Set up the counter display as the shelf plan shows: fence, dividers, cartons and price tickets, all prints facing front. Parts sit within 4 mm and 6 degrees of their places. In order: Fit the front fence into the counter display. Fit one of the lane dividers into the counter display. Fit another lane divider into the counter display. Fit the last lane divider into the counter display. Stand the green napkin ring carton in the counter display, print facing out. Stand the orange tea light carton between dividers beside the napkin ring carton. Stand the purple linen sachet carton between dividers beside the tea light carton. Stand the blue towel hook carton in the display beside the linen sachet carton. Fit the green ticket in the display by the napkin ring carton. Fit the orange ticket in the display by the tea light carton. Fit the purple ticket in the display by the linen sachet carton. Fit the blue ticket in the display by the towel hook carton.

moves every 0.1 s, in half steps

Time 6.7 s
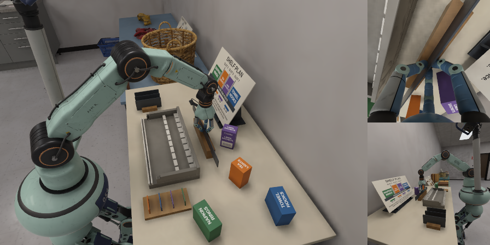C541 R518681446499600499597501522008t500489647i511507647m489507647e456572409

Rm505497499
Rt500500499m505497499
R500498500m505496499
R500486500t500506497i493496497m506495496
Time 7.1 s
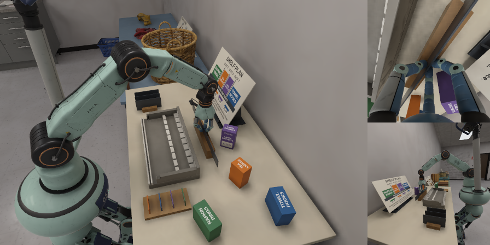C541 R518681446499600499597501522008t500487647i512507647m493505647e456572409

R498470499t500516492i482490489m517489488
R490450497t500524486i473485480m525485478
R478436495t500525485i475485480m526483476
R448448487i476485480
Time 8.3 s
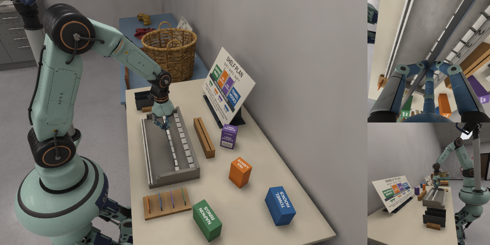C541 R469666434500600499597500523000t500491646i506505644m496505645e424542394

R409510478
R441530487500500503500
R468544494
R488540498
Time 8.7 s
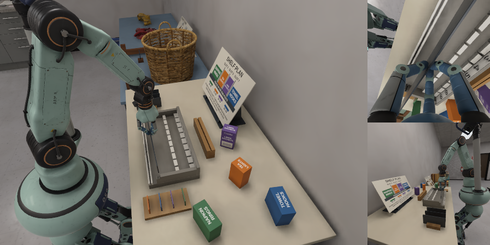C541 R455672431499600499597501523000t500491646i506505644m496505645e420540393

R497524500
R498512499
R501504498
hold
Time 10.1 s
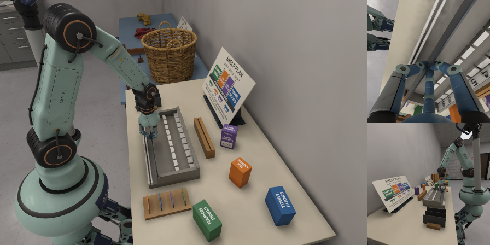C541 R456678431498600497598503520000t500491646i506505644m496505645e425543397

R499508504
R497508503
R499510502
R500510503
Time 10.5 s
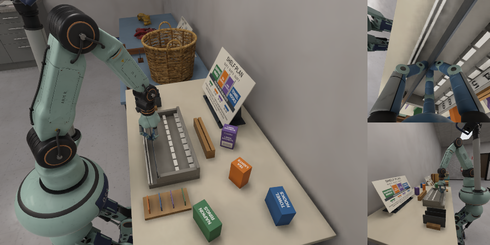C541 R456680431498600497598503520000t500491646i506505644m496505645e426544399

R500512500502500501500
R500512500
R499510502503500500500m525483477
R499510502
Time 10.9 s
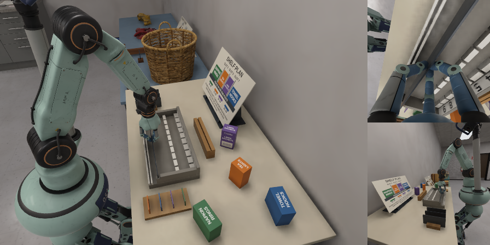C541 R456682431497600499598503520000t500491646i506505644m496505645e428545399

R499510502
R499512502502500501500
R499512502
R499512502
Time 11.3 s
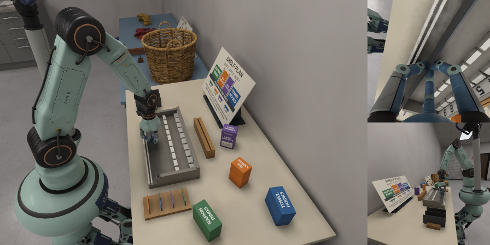C541 R456685431497600499598503520000t500491646i506505644m496505645e429546400

R499510502
R499506502
R500500500
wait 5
Rt500521487i478486483m523484480
R502504501t500510495i490493493m511492492
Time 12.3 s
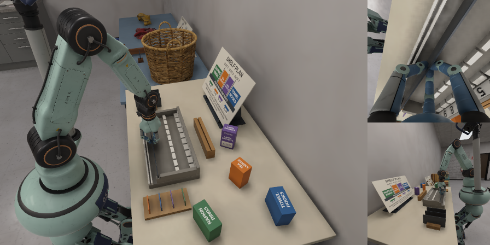C541 R456685431497600499598503520000t500491646i506505644m496505645e430547401

Rt500499500i501500500m499500500
Rt500497500i502501500m498501500
Rt500496500i504502500m496502500
Rt500497500i502501500
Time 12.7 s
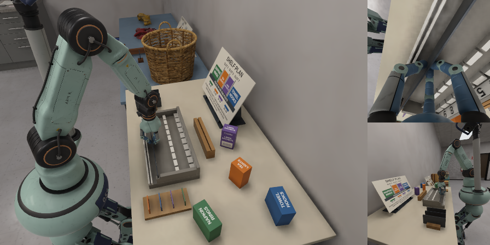C541 R456686431497600499598503520005t500487646i509506645m494506646e430547401

hold
Rt500498500i501501501m495502501
R500492500t500495500i506503501m492503500
R500480500t500495500i506503501m492503500
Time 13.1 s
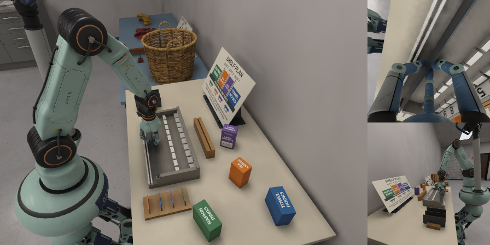C541 R456685431497600499598503520013t500484646i511508645m488508646e430547401

R499458502i506502501m495502500
R496434507m497501501
R494432526500494500500t500499500
R489450553500482500500
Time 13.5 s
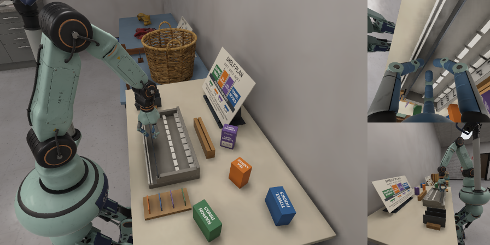C541 R455673434497600500598503522023t500480646i516510646m483510647e422541396

R484470581500466500500
R479486603500450500500
R477494611500438500500
R476494616501428498500
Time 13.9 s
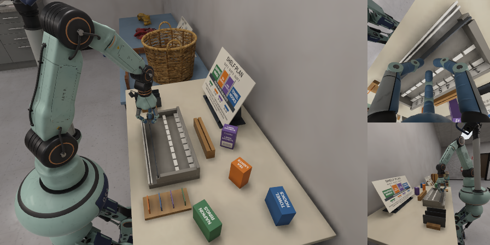C541 R451669454498600498584503554023t500480646i517510646m483510647e421544404

R474494617503422500500
R477494614503420500500
R478496613503420500500
R476496616503420500500
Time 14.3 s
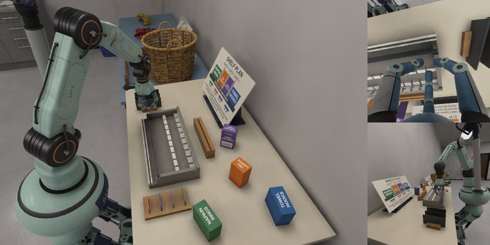C541 R446667480499600498538502592023t500480646i517510646m483510647e421550419

R476494616503424500500
R476494616503430500500
R476500606503444500500
R479512590502460501500
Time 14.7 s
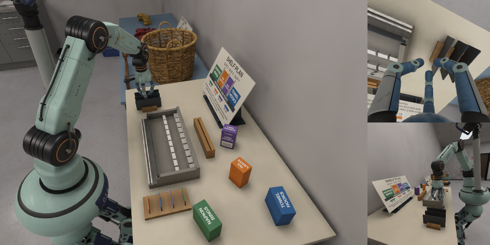C541 R441667504500600499488501599023t500480646i517510646m483510647e419561433

R486528566502476501500
R493546539503490500500
R500546516503498500500
R500530503
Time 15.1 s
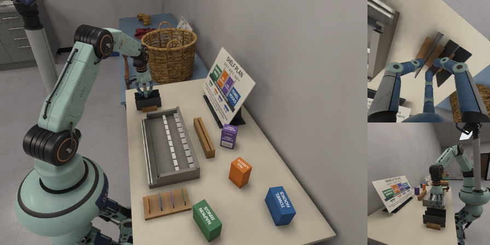C541 R439675514499600499476501597023t500480646i517510646m483510647e419570442

R500516500
R500508500
hold
hold
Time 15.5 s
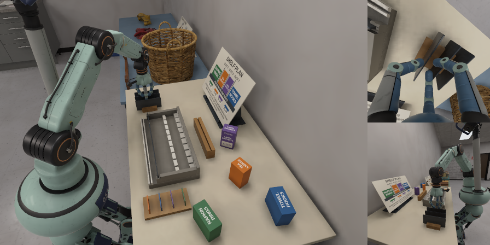C541 R439677514499600500477500597023t500480646i517510646m483510647e419571443

hold
R504508498
R508516499498502499500
R508528499
R506534500t500504500i497498501m504497500
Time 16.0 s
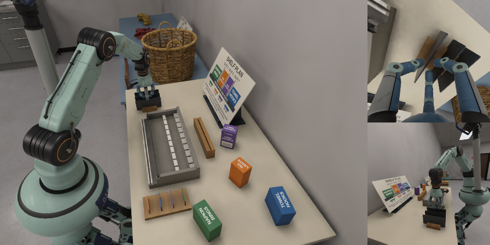C541 R441680514500600499477501597023t500480646i517510646m483510647e420572444

R503532500
R500520500t500504500i496498500m505497500
R500512500t500504501i495497500m505497500
Rt500504501i495497500m505497500
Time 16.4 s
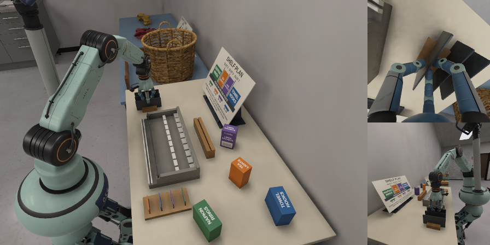C541 R441685514500600499477501597015t500484646i514508647m487508647e421575445

Rt500505500i495497500m505497500
Rt500506500i495497500m505497500
Rt500502499i495497499m505497499
Rt500503498i497498498m503498498
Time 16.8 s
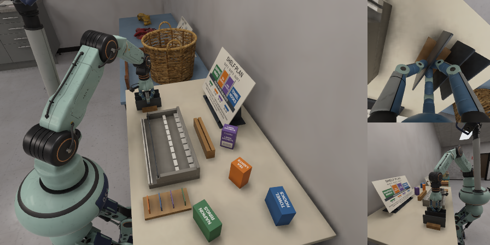C541 R441685514500600499477501597005t500488648i509505648m492505648e421575445

Rt500511493i487492491m513492491
Rt500521488i478487483m522486483
R500496500t500526484i473483476m527483476
R500484500t500524485i474483478m526483477
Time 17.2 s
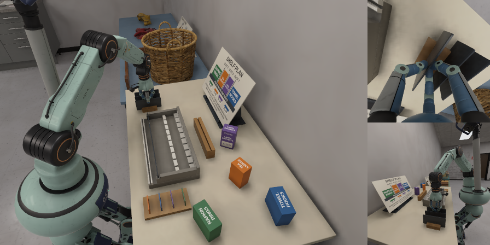C541 R441685514500600499477501597000t500490646i506504646m495504646e421575445

R500468500
R502442491i474484477
R507422480m526483477
R520426451
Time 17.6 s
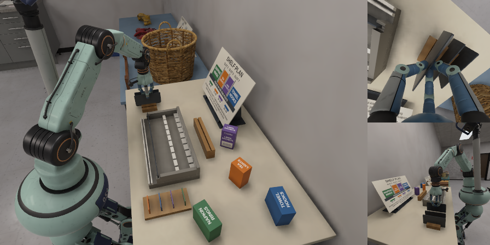C541 R442674512500600499478501597000t500490646i505504645m495504646e420568440

R532442425
R540464403
R546478390
R546484387
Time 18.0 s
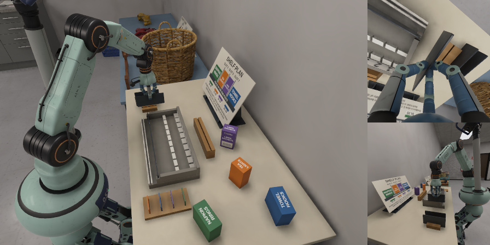C541 R450665492500600500478500597000t500490646i505504645m495504646e422555425

R545484388
R546484387
R546486387
R547486385
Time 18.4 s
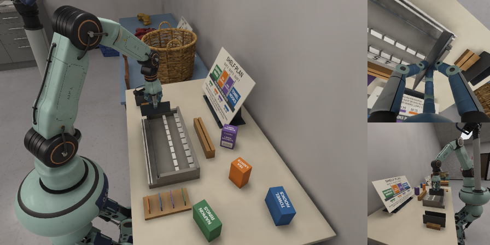C541 R459661467499600500478500597000t500491646i505504645m495504646e423546409

R546486387
R547484388
R547484388
R546486387
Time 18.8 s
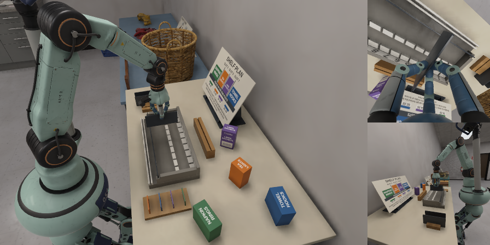C541 R469658443499600500477500597000t500491646i505504645m495504646e422541395

R546488390498498499500
R542494397
R537506413
R525530443
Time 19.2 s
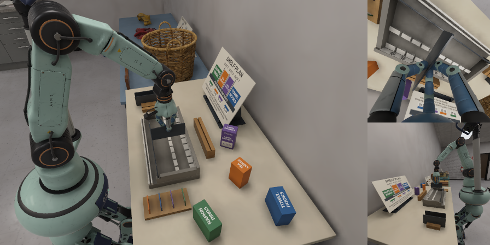C541 R478657421499600501477499597000t500491646i505504645m495504646e421539386

R513548472
R506542490
R503526497
R500512500
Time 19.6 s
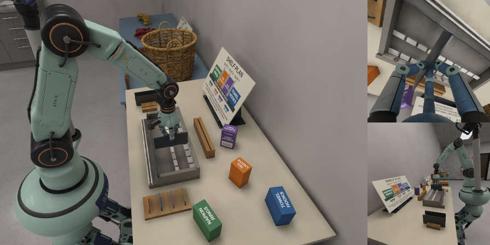C541 R479665417499600500477500597000t500491646i505504645m495504646e426541388

R500506500
R500502500
hold
hold
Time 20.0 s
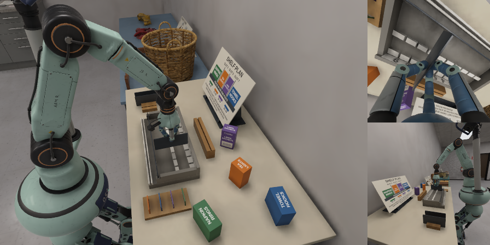C541 R479666417499600500477500597000t500491646i505504645m495504646e426542388

R500502500497500500500
R503506500494500500500
R503508500
R501510498
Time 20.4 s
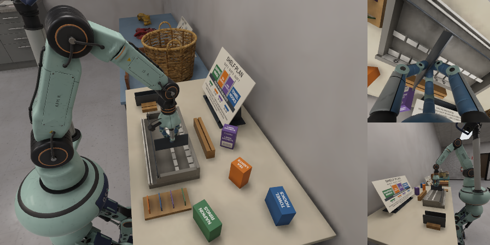C541 R480667417499600497477503597000t500491646i505504645m495504646e428542389

R500512500
R500512500
R500510500
R500510500
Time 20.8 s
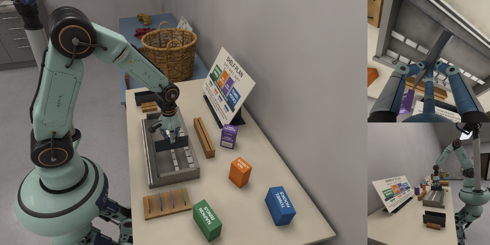C541 R480670417499600497477503597000t500491646i505504645m495504646e429543390

R500512500
R500512500
R500510500
R500510500
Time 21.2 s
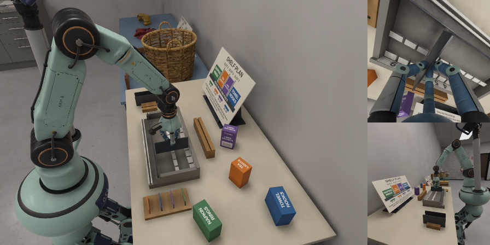C541 R480672417499600497477503597000t500491646i505504645m495504646e431544390

R500512500
R500512500
R500512500
R500510500
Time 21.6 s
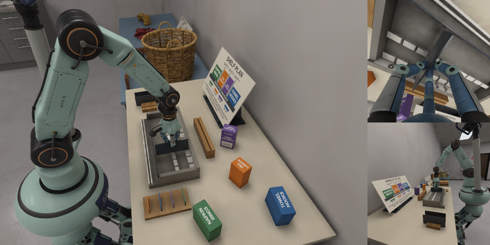C541 R480675417499600497477503597000t500491646i505504645m495504646e432545391

R500510500
R500510500
R500510500
R500512500
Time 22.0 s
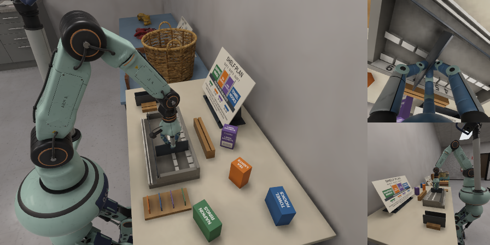C541 R480677417499600497477503597000t500491646i505504645m495504646e434546392

R500512500
R500510500
R500510500
R500510500
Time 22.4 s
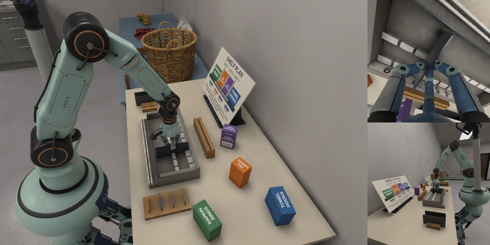C541 R480680417499600497477503597000t500491646i505504645m495504646e435547393

hold
R500500500
hold
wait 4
R499502502t500516491i482489486m518488486
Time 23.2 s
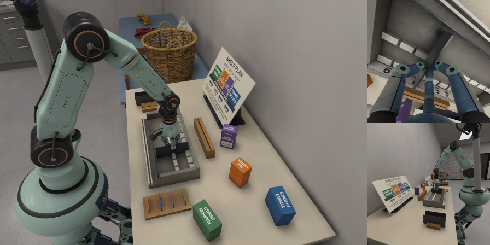C541 R480680417499600497477503597000t500491646i505504645m495504646e435547393

R499504502t500504498i495497497m505497497
Rt500498500i501501500m499501500
R500504500499500502500t500496500i503502500m497502500
Rt500494500i506503500m494503500
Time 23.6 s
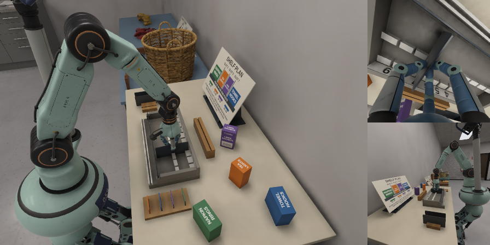C541 R480680417499600497477503597006t500487646i508506646m493506646e436548393

Rt500494500i506502500m494502500
Rt500497500m495502501
Ri503501501m496501501
R500492500t500497500i505502501m495502500
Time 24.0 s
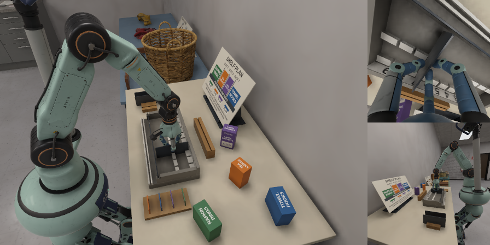C541 R480680417499600497477503597016t500483646i513508646m487508647e436548393

R500480500
R499460502
R498436509
R491432523
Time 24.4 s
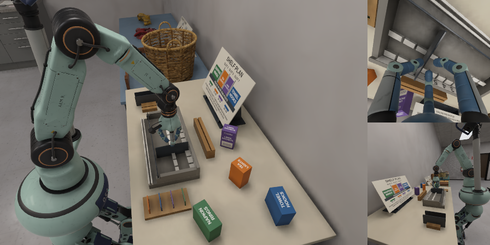C541 R480672418499600497477503597023t500480646i517510647m483510646e430544391

R480450551
R470474579
R462490601
R457500613502500501500
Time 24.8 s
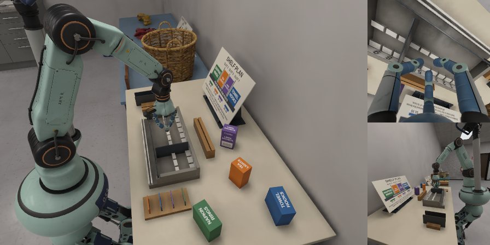C541 R472664437499600496477504597023t500480646i517510647m483510646e426543395

R456502614
R456502614
R456504614
R454504616504502501500
